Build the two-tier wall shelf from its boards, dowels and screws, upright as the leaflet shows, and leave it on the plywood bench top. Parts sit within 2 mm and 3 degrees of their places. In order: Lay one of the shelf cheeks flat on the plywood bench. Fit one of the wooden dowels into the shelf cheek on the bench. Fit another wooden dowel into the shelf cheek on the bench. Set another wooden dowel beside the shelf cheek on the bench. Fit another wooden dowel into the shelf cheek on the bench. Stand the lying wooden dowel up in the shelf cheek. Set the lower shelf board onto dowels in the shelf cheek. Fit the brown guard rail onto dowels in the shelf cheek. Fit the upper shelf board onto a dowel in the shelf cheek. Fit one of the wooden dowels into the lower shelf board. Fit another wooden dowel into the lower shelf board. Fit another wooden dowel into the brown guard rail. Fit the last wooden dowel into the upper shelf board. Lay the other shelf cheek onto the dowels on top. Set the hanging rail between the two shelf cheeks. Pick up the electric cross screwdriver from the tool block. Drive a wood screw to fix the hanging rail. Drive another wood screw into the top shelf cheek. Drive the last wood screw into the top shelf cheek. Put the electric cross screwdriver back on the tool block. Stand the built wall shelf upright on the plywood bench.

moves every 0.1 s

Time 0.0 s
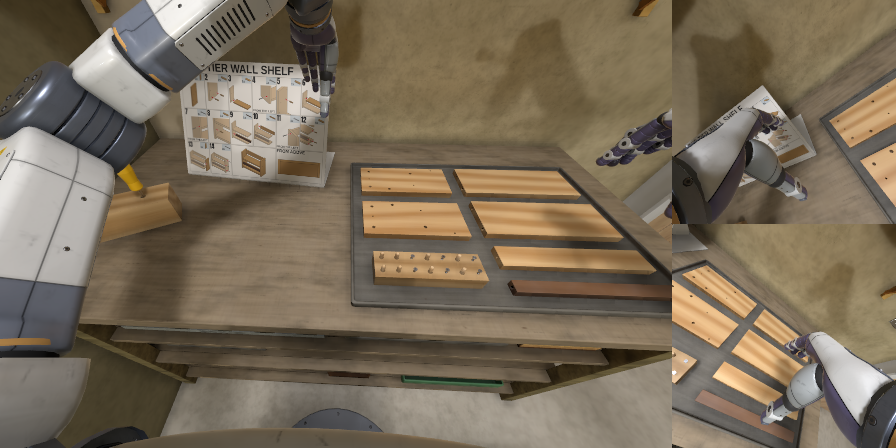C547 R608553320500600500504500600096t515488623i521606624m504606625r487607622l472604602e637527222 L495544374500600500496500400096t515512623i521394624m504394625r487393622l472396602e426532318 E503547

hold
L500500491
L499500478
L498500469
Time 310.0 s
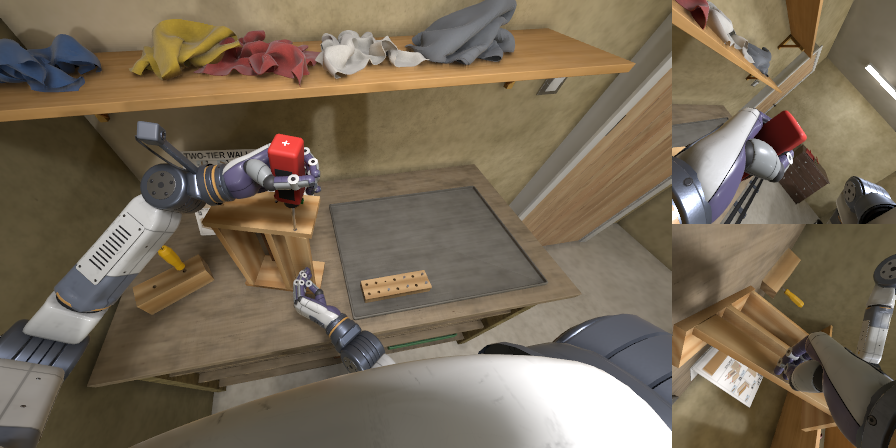C552 R484645319490501600400500490000t514568610i521549623m503552625r488552622l472553609e569628217 L492560317587497450451512414000t518460619i520447620m506457618r488458611l472439610e389601264 E486552

Rt505518484i500475482
Rt505515487i502479486m501486492
Rt502509494i502485490m500488493
Rt500504499i503489493m499490495
Rt499498504i502491494m499493496e504501504
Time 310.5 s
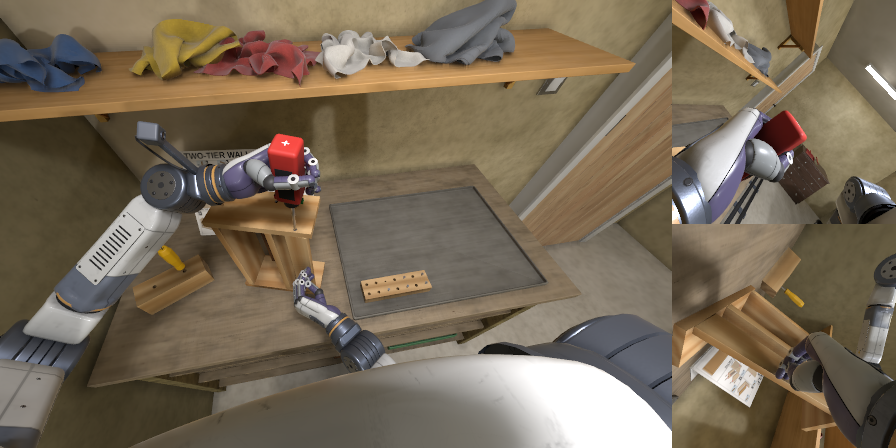C552 R484645320490501600400500490000t514569609i520544619m504552624r488551622l472553609e569628217 L492560317587497450451512414000t518460619i520447620m506457618r488458611l472439610e389601264 E486552

Rt498491508i506497497m499495497
Rt500486511i508502500m501498499e505501505
Rt498478513i507505501m501500500
Rt496475510i502509504m500504502e506501506 L500500500500500500500
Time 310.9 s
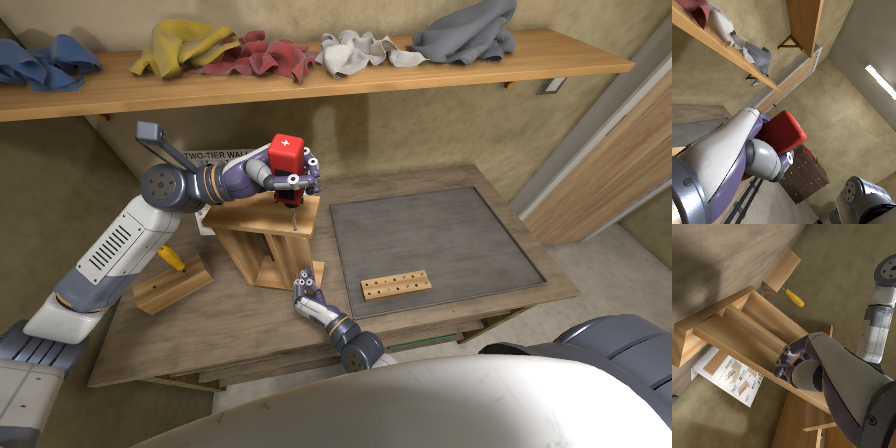C552 R484645320490501600400500490000t513561618i525546618m502549622r488550622l472553609e571629218 L492560317587497450451512414000t518460619i520447620m506457618r488458611l472439610e389601264 E486552

hold
Rt495484505i500503501m499504502e507501507
R501501496t495482506i501505502m499509503r500505501l499505502 L498500503498498498500
R501500490t494468506i503517503m498521504r498518502l498517503 L495500506497495496500
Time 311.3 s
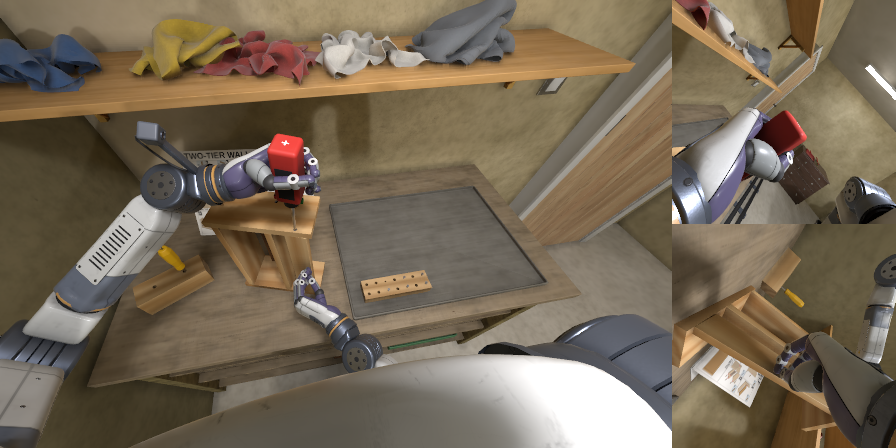C552 R484645319490501600400500490000t514552622i525551621m502551623r488552622l472554609e574629221 L491559318587496451452512413000t518460619i520447620m506457618r488458611l472439610e389601264 E486552

R496500490500503500500t495458505i502532503m498528503r498527501l499527501 L493500508496492495500
R490500495501507500500t499467501i500529501m500526500r501523499l501525499 L493501509495489494500
R485501500501510500500t502481500i498518500m501518499l501517498 L494502509496486495500
R484501501501511500500t503493499i496507500m502509499r501510499l502509498 L497503507498484497500
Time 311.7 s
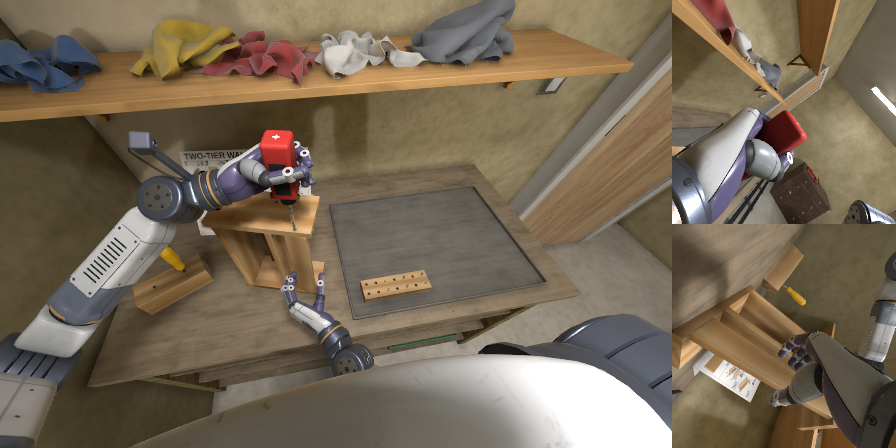C552 R481645317499500600400500499060t510509627i527584624m501583626r488579622l471583610e566628215 L489558322593488464466510407000t519460619i520447620m506457618r488458611l472439610e387602260 E486552

R489500500500508500500i496501501 L500504505499483499500
Rt502500499m501500500 L501504505499483500500
R500500501t502500499 L501504504499488499500
Rt502500499i499499500m501499500 L500504502
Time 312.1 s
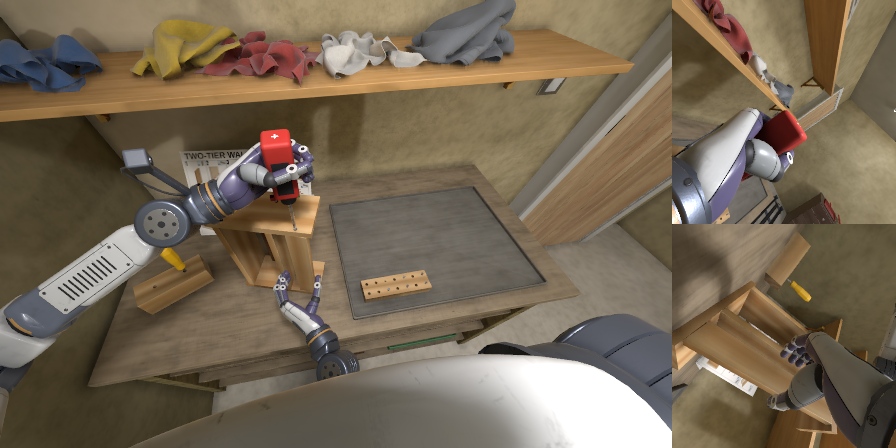C552 R478645317506500600400500506063t513508626i523585625m503586625r487585622l473587609e558627212 L489558324598487486487511401000t519460619i520447620m506457618r489458611l472439610e378592258 E486552

hold
Rt501500499
hold
Ri499500501
Rt501501500
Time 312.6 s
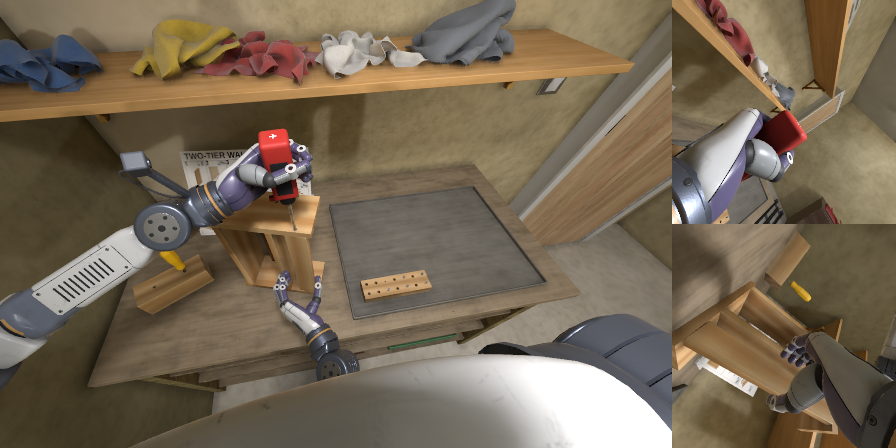C552 R478645317506500600400500506062t514508625i522585625m504585625r487585622l473587609e558627212 L489558324598487487488511401000t519460619i520447620m506457618r489458611l472439610e377590258 E486552

L501504501499501500500
hold
R500501501
R500501502
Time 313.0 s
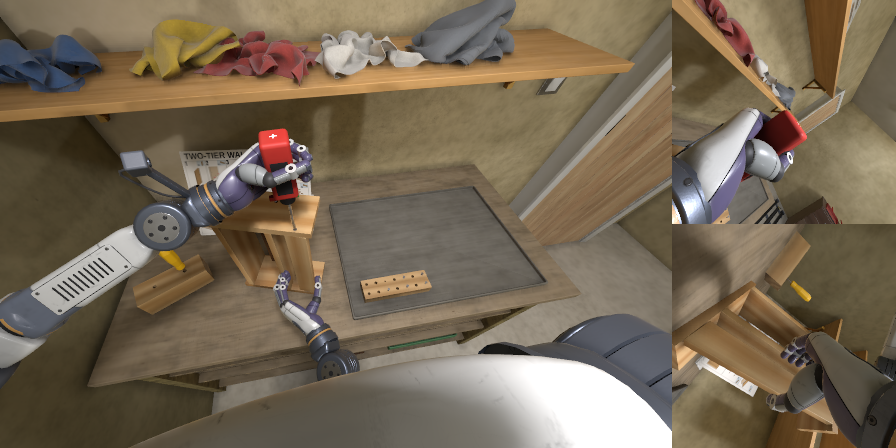C552 R478645317506500600400500506061t515509625i521585625m504585625r487585622l473587609e558627212 L489558325598487487488510401000t519460619i520447620m506457618r489458611l472439610e377590258 E486552

hold
hold
hold
R510498499500499500500 L501498500
R523496498500498500500e529498501 L501492501
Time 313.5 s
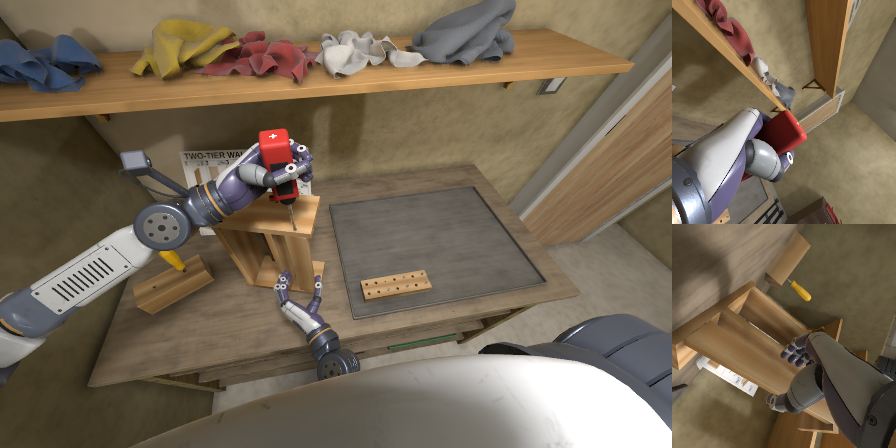C552 R480645317505500600400500505061t515509625i521585625m504585625r487585622l473587609e560627212 L489558324598487487488510401000t519460619i520447620m506457618r488458611l472439610e377589258 E486552

R538494497500497500500 L501486501
R549492497500495500500 L501482500
R553491500498493501500 L501482499
R550493506495491503500 L501484499
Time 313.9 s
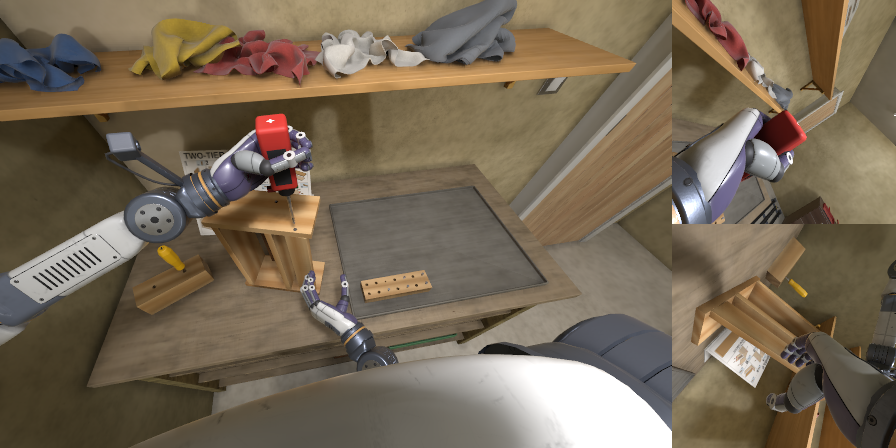C552 R498642316498502600400500498061t515509625i521585625m504585625r487585622l473587609e582623214 L489552324598486486488510401000t518460619i520447620m506457618r488458611l472439610e374580261 E486552

R537496516492490505500 L500487500
R522500525489489506500 L499489501
R513500529487489506500 L498492501
R510499528486489505500 L499494500
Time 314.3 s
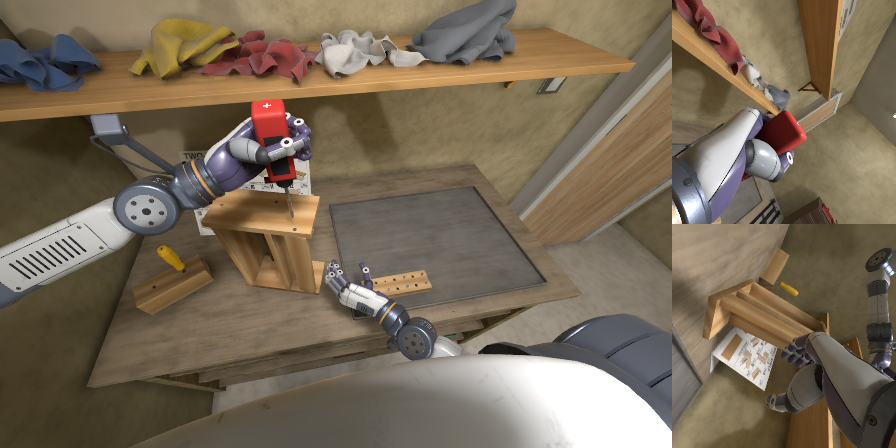C552 R508641324482516597402490483061t515509625i521585625m504585625r487585622l473587609e603618231 L489547324598486486488509401000t518460619i520447620m506457618r488458611l472439610e372573262 E486552

R510496526485490503500
R510493525484491502500e513493530 L500498499
R509490523483492501500e504499522
R508488522483492500500e503499524 L501501499
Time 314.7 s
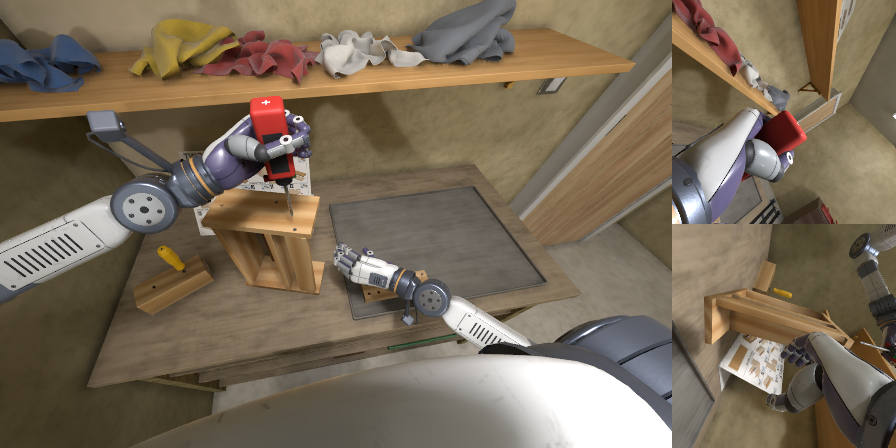C552 R512640335468536588405482473061t515509625i521585625m504585625r487585622l473587609e610615246 L489547324598486486488510401000t518460619i520447620m506457618r488458611l472439610e372571262 E486552

R507487521482493499500e503498528 L508507497502499497500
R507485520482493499500e505494533 L517514495503499493500e512521509
R508485519482494499500 L528525493505498489500e523544512
R508484518482495498500 L536533492506497487500e533556513
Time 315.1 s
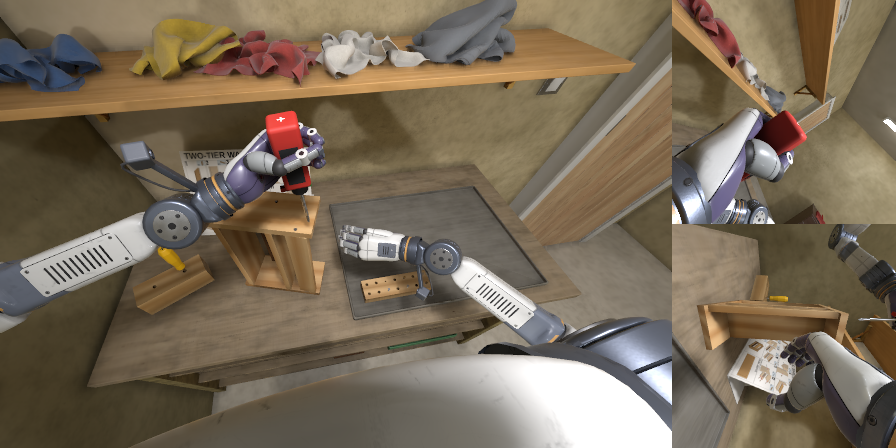C552 R515635342461557572408476469061t515509625i521585625m504585625r487585622l473587609e612613259 L496552323597478487490515402000t518460619i520447620m506457618r488458611l472439610e377580266 E486552

R508482518481496497500 L540537490506496489500e537552512
R507482516481496497500 L539538490504494492500e538546509
R507482515482496498500 L537538492502492495500e536539506
R508481514482496498500 L536539494500491499500e536535504
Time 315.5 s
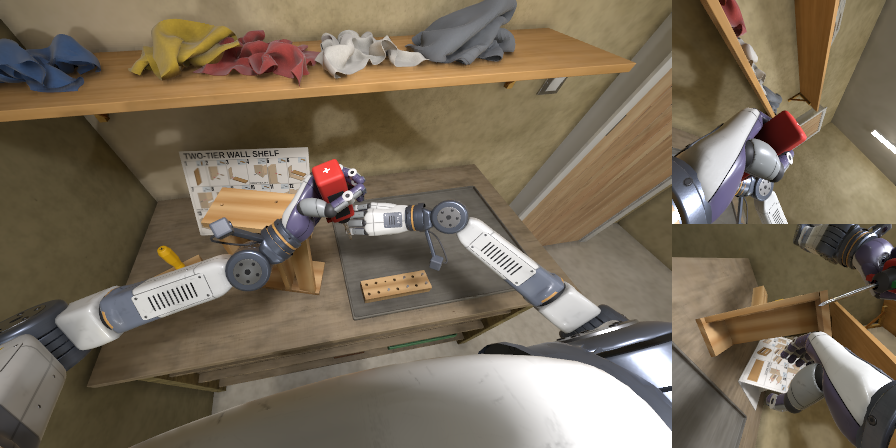C552 R518628348460576552409472471061t515509625i521585625m504585625r487585622l473587609e613608274 L512567319594466493501522402000t518460619i520447620m506457618r488458611l472439610e393600270 E486552

R509481514481496497500 L535539496499490502500e534530502
R509481513481496497500 L534540498498490505500
R510481513482496498500 L534540500497491506500
R511482513482496498500 L533540501496491507500
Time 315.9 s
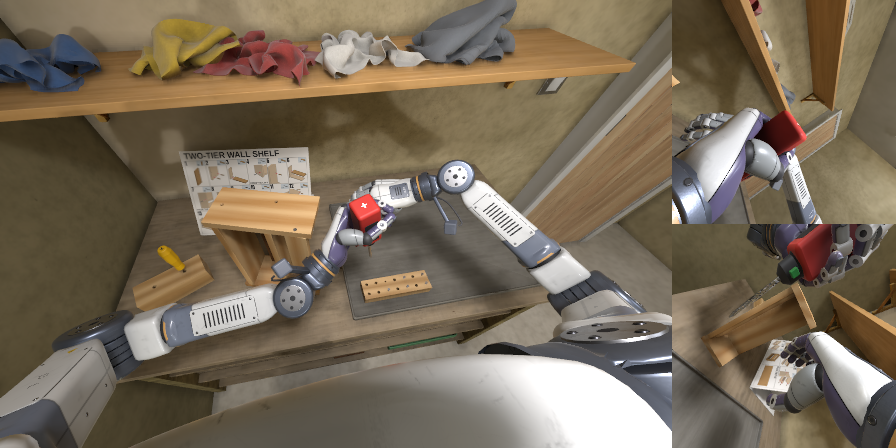C552 R521621353461588528409468474061t515509625i521585625m504585625r487585622l473587609e611603287 L526584319595470507513520403000t518460619i520447620m506457618r488458611l472439610e407611270 E486552

R512483513481496497500 L533541502495492508500
R513483512481496497500 L532541504495493509500e532514501
R514484513482496498500 L531541506495494508500e531511502
R516485513482495498500 L530540508495496507500e531510501
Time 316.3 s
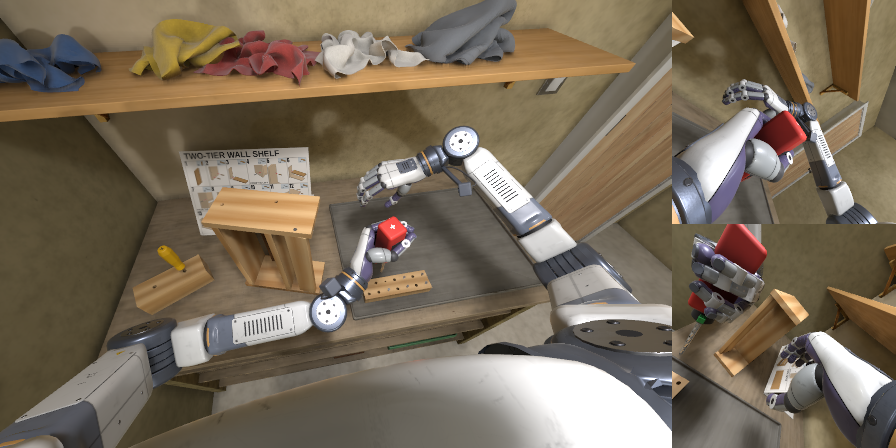C552 R527614358463593501409464478061t515509625i521585625m504585625r487585622l473587609e606598299 L539601321596481518522515404000t518460619i520447620m506457618r488458611l472439610e420618270 E486552

R518487513482494498500 L529540509495499505500e529509500
R519488512483494498500 L525538509496500504500e526507501
R516491510486495498500 L517535506497500503500e520505500
R512493507490496499500 L510530503498500502500e514504498
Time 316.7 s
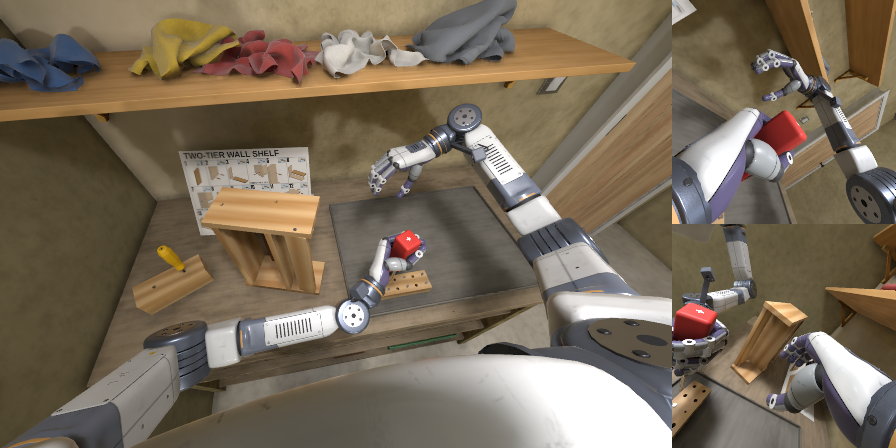C552 R534609361466591476410461479061t515509625i521585625m504585625r487585622l473587609e600593308 L550617325597487520522511403000t518460619i520447620m506457618r488458611l472439610e431621270 E486552

R506495503495498499500 L504525501e508502497
R502498500498499499500 L501522499e505502498
L500513499
hold
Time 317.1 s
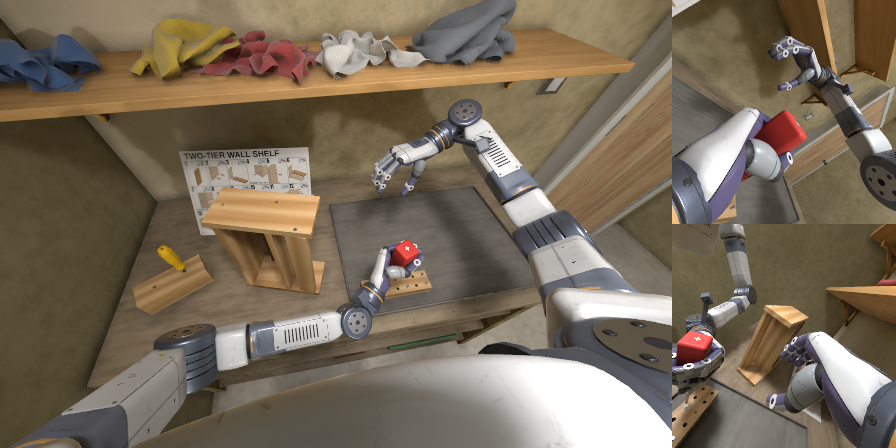C552 R536608362468590471410461479061t515509625i521585625m504585625r487585622l473587609e598592311 L551626325597487520522510403000t518460619i520447620m506457618r488458611l472439610e434622269 E486552

hold
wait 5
R500500499
hold
hold
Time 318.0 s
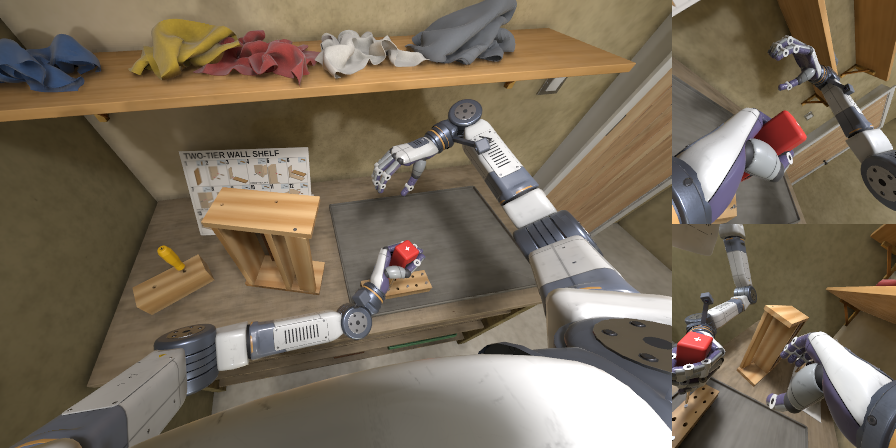C552 R536608362468590471410461479061t515509625i521585625m504585625r487585622l473587609e599592310 L551626325597488520522510403000t518460619i520447620m506457618r488458611l472439610e434622269 E486552

hold
L499501500
L499502500
L499503500
L500503500
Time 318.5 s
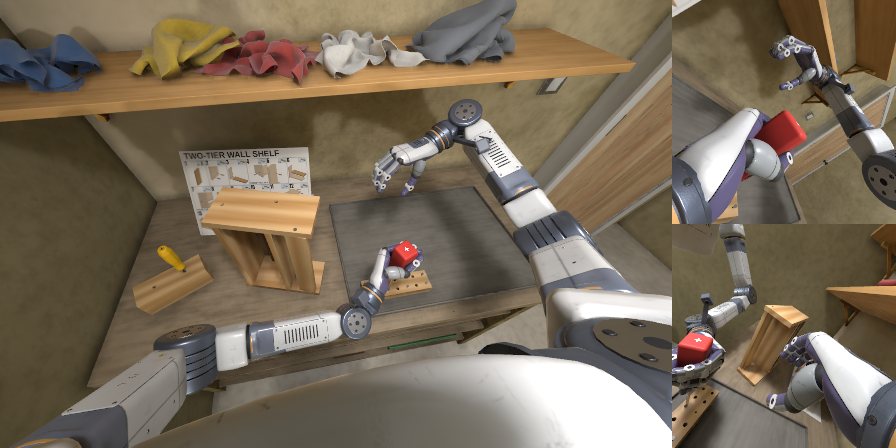C552 R536608362468590471410461479061t515509625i521585625m504585625r487585622l473587609e599592310 L551627325597488520522510403000t518460619i520447620m506457618r488458611l472439610e434622269 E486552

L500505500
L500506500
L500506500
L500505500
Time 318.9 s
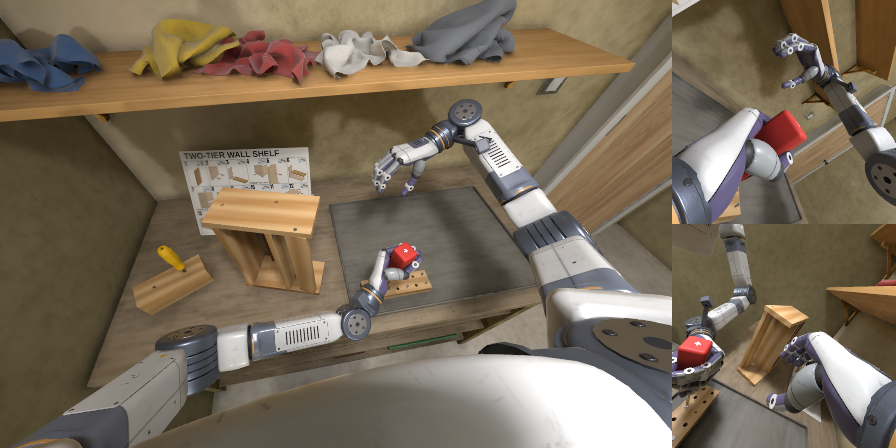C552 R536608362468590471410461479061t515509625i521585625m504585625r487585622l473587609e599592311 L551629325597487520522511403000t519460619i520447620m506457618r488458611l472439610e435623269 E486552

hold
L499502500
R500500501 L499497500499500500500
L500489500
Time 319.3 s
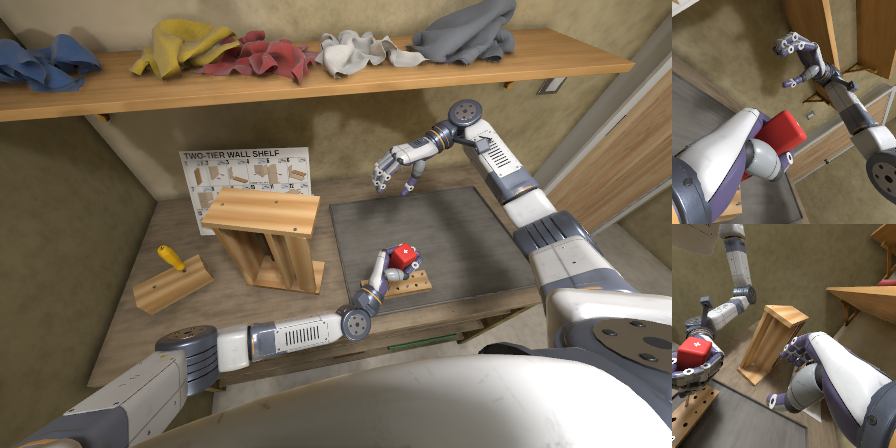C552 R536608362468590471410461479061t515509625i521585625m504585625r487585622l473587609e599592310 L551629325597488520522510403000t518460619i520447620m506457618r488458611l472439610e434623268 E486552

L500481500
L500476500
L499471500e495495505
L500470500e495494507
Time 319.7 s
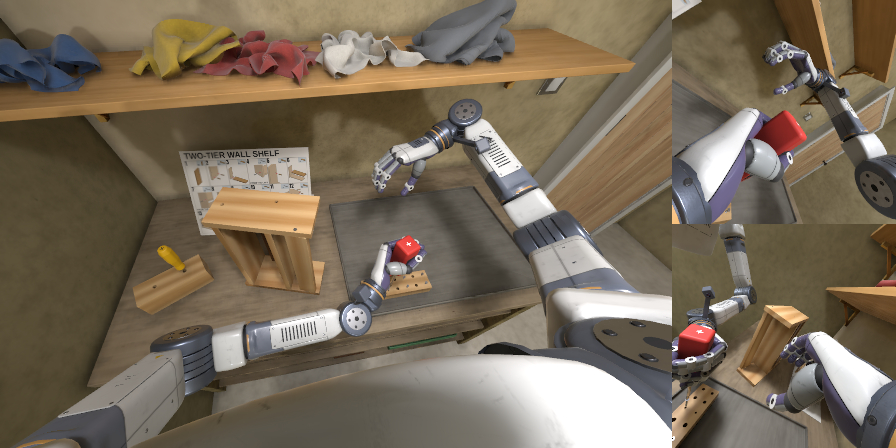C552 R536607362468590471410461479061t515509625i521585625m504585625r487585622l473587609e599592311 L551620325597488520522510403000t518460619i520447620m506457618r488458611l472439610e433622269 E486552

L500480500
hold
L500499500
hold
hold
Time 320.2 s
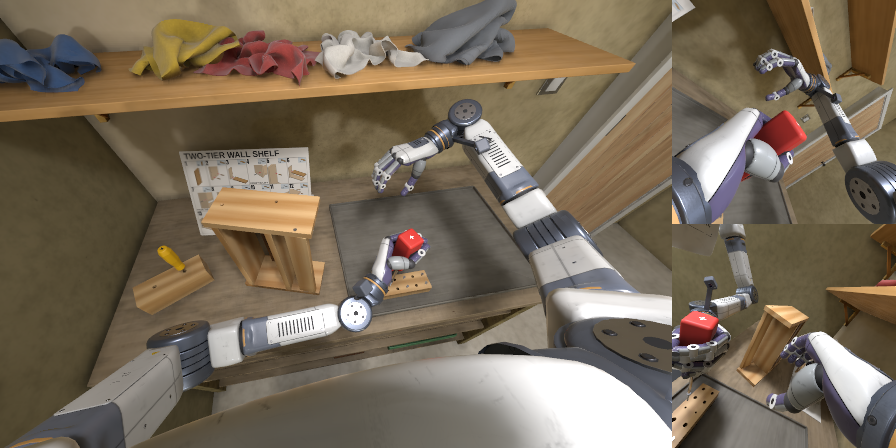C552 R536608362468590471410461479061t515509625i521585625m504585625r487585622l473587609e599592311 L550615325597488520522510403000t518460619i520447620m506457618r488458611l472439610e432621270 E486552

L498489499500501500500
L494478499500502499500
L482468497500503497500
L471463494500505496500e466487506
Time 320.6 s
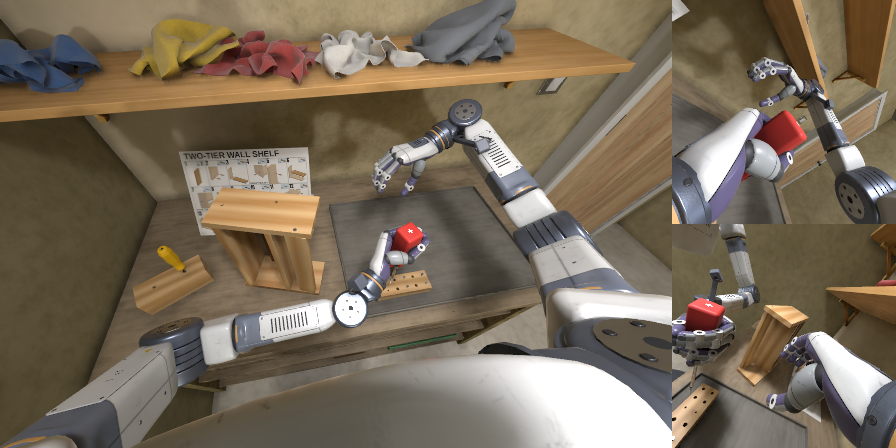C552 R536608362467590471410461479061t515509625i521585625m504585625r487585622l473587609e598592310 L547608325597485518520509402000t518460619i520447620m506457618r488458611l472439610e427620271 E486552

L464460494501507495500e460483506
L463459496501508494500e460482503
L464458498501507493500e463482500
L466458500502507493500e467483498
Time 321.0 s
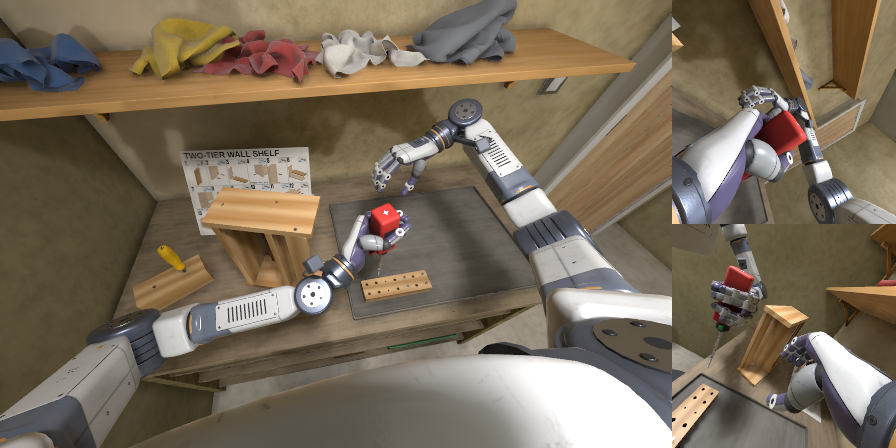C552 R536607362468590471410461479061t515509625i521585625m504585625r487585622l473587609e599592310 L532590322597477509511509401000t518460619i520447620m506457618r488458611l472439610e412612272 E486552

L468458503502506493500e472484497
L467458505502505493500e474485496
L467457508503504493500e477487496
L467458510503504493500e480489495
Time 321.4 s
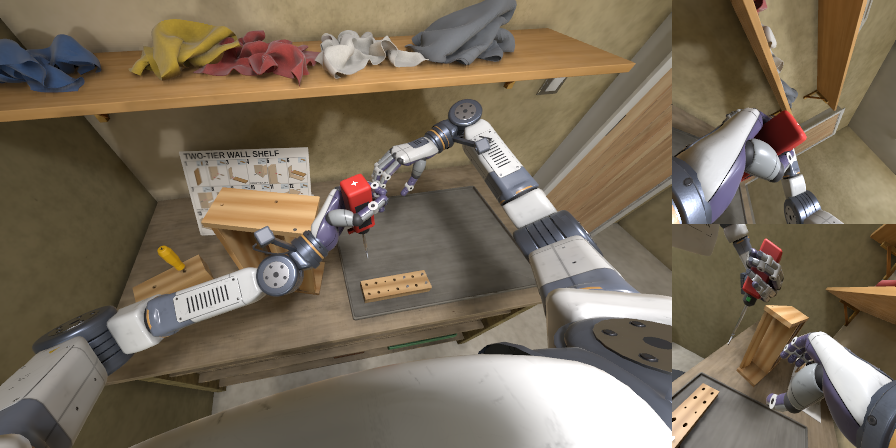C552 R536608362468590471410461479061t515509625i521585625m504585625r487585622l473587609e599592311 L519573324594467501504511401000t518460619i520447620m506457618r488458611l472439610e400606270 E486552

L467459512503503494500e483491494
L466460513503503494500e486492493
L465461515502502495500e487495493
L463463516502501496500e491499491
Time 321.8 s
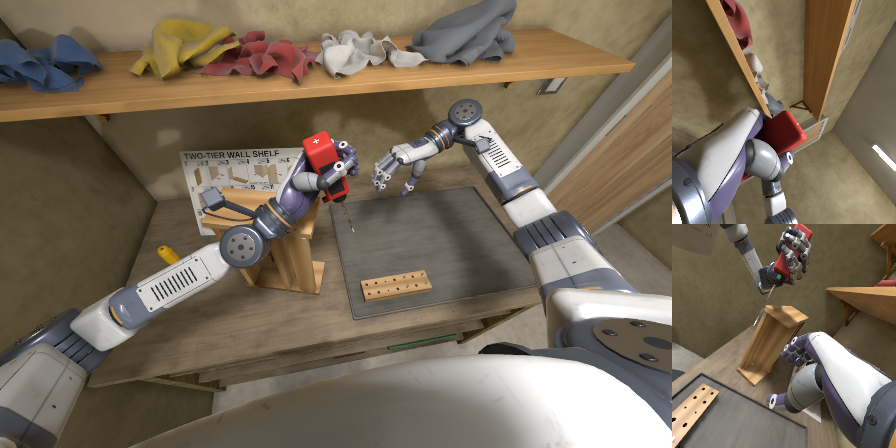C552 R536608362468590471410461479061t515509625i521585625m504585625r487585622l473587609e599592310 L504556329591460495501515401000t518460619i520447620m506457618r488458611l472439610e394603268 E486552

L461465516502501498500e499510488
L459469517e510521485
L455473516501500502500e509518487
L451477517500498504500e497504491
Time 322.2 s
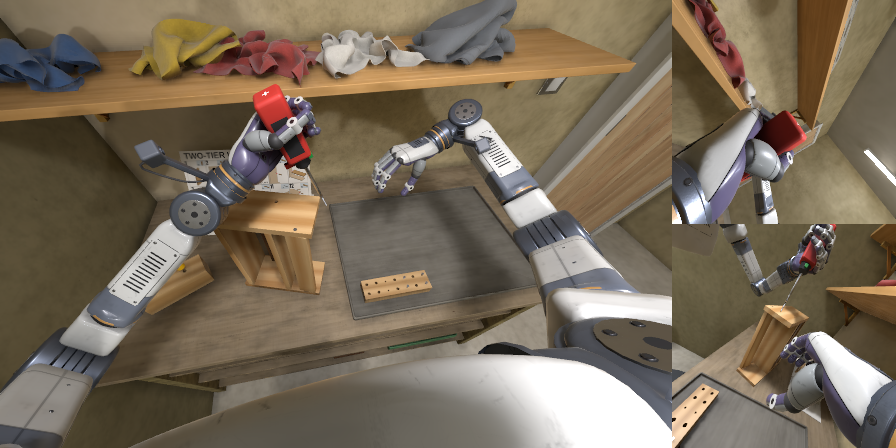C552 R536608362468590471410461479061t515509625i521585625m504585625r487585622l473587609e599592310 L487543336591459494501516401000t518460619i520447620m506457618r488458611l472439610e396609262 E486552

L450482514500499506500e484491493
L448487513499499508500e478485492
L446492510498498510500e474481489
L447496507497498512500e473480486
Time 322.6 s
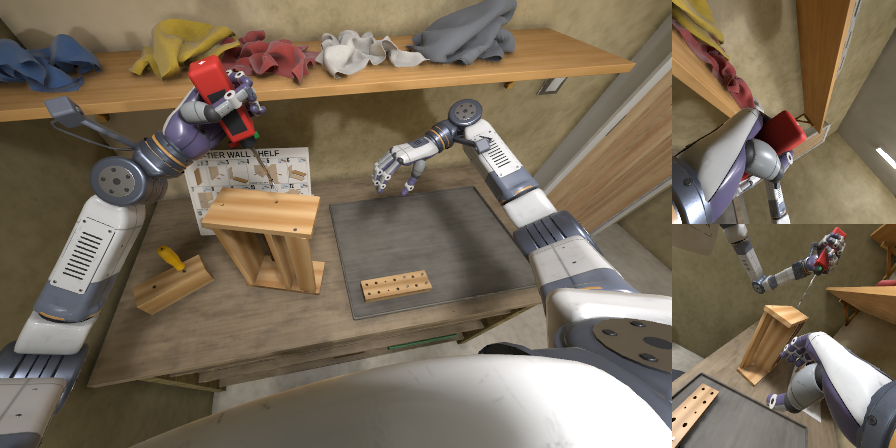C552 R536608362468590471410461479061t515509625i521585625m504585625r487585622l473587609e599592310 L466538341595469496501515401000t518460619i520447620m506457618r488458611l472439610e388604259 E486552

L451500505497498513500e475480486
L458503504497499512500e480483488
L469508503498499509500e487490490
L480511502499499506500e493497491
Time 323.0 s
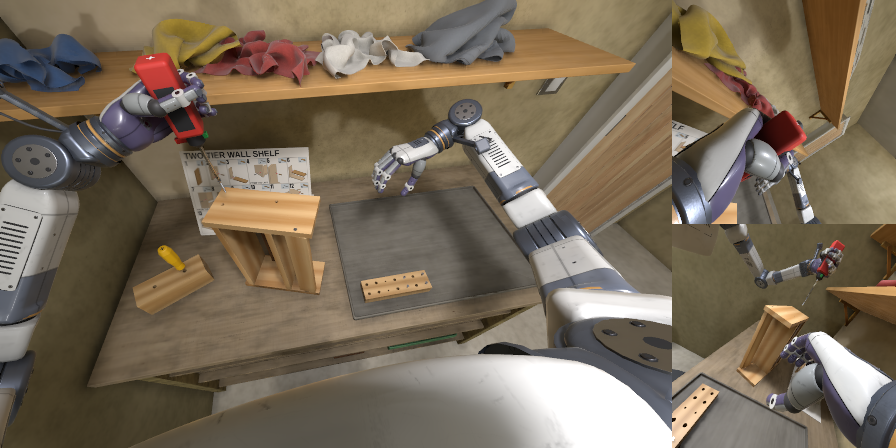C552 R536608362468590471410461479061t515509625i521585625m504585625r487585622l473587609e599592311 L448540343599484499501510401000t518460619i520447620m506457618r488458611l472439610e380597253 E486552

L491515501e499503493
L497515500
L501510499
L501503499
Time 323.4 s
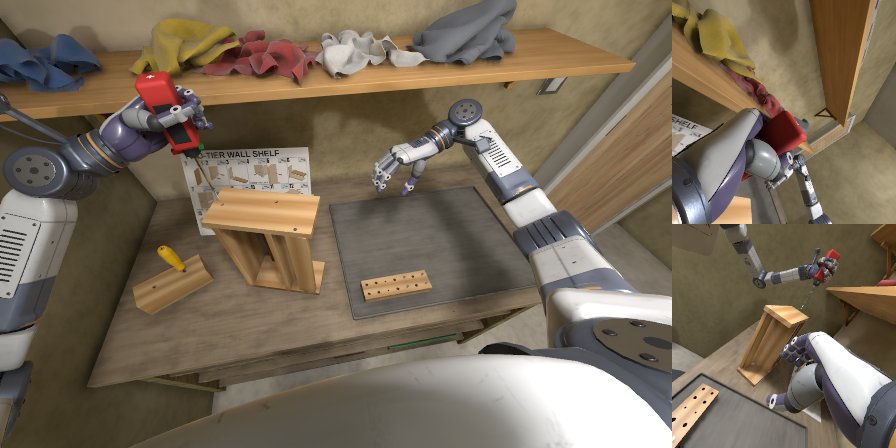C552 R536608362468590471410461479061t515509625i521585625m504585625r487585622l473587609e599592310 L446546343599487500501510401000t518460619i520447620m506457618r488458611l472439610e380600251 E486552

hold
hold
L501502500
L501505499
L501506499
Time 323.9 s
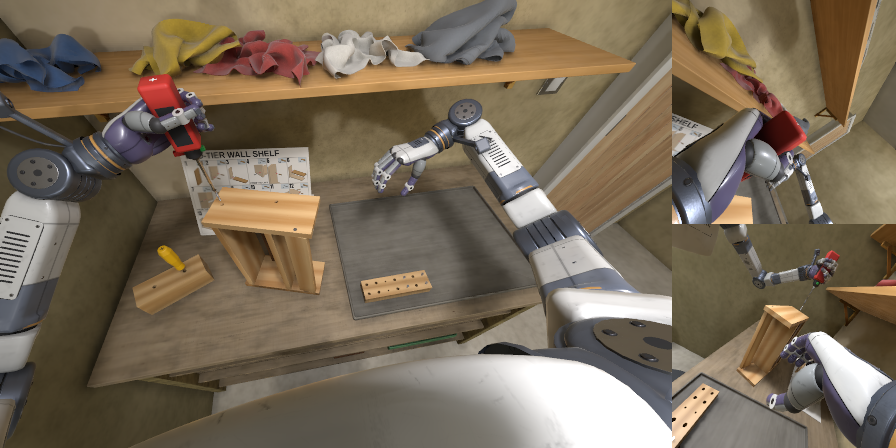C552 R536608362468590471410461479061t515509625i521585625m504585625r487585622l473587609e599592310 L446547343599487500501510401000t518460619i520447620m506457618r488458611l472439610e381600250 E486552

L501505499500500501500
L501505499
L500505499
L500504500
